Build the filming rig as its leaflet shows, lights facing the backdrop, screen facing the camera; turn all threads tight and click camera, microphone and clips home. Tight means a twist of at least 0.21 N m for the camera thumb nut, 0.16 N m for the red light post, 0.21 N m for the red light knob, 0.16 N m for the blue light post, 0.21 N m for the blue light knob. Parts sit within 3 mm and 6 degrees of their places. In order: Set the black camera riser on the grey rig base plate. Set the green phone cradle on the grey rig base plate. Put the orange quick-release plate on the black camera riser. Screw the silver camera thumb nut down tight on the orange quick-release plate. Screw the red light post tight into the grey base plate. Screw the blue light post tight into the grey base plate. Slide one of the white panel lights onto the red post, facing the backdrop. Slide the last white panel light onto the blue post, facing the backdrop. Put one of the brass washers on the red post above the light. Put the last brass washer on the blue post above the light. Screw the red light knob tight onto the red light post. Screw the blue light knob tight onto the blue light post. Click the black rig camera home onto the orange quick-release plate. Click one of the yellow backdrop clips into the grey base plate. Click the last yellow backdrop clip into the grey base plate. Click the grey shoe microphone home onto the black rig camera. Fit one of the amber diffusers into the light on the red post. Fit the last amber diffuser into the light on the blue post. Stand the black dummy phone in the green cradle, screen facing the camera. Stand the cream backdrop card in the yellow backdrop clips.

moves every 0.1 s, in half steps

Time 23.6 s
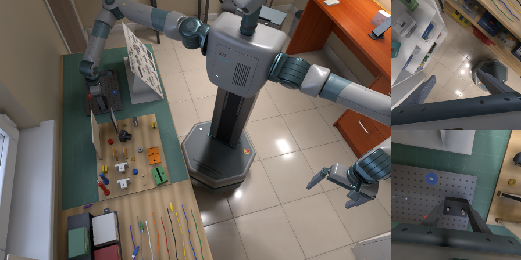C557 R381785475500600500527500404067e410677544 L630713321500600500412500548128e696664372

R502504500500498500513
hold
hold
hold
R499494504
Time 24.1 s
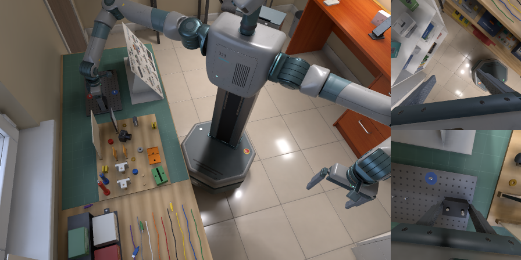C557 R381785475500600500528500404080e410677543 L630713321500600500412500548128e696664372

R501482502
R501464502
R502440500
R501418502
R502392500
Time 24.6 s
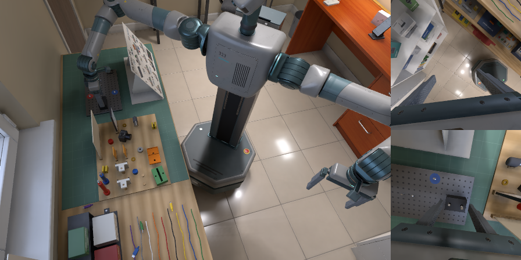C557 R381777475500600500528500404080e412675547 L630713321500600500412500548128e696664372

R502372499500502500500e517490531
R513360487500506500500e511494521
R527364472500512500500e503500507
R551388442500522500500
R573422419500532498500
